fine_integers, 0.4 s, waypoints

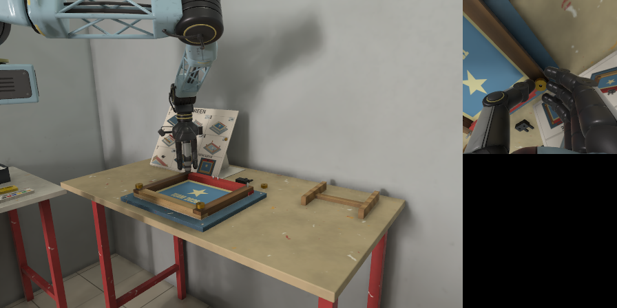R 646 232 71, 1 1 -100, 36 93 2, 20, tips 0 -21 176, 30 16 178, 0 22 178, -30 16 177. Camera 168 -948 433, 48 84 -25, 86 -50 -2
64565,23222,7074,5803,30784,259,2000,0,-2093,17590,3034,1629,17772,0,2237,17841,-3034,1553,17721

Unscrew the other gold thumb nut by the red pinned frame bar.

64581,23229,7287,5804,30782,269,497,0,-1893,17490,3034,1738,17774,0,1838,17743,-3034,1680,17724
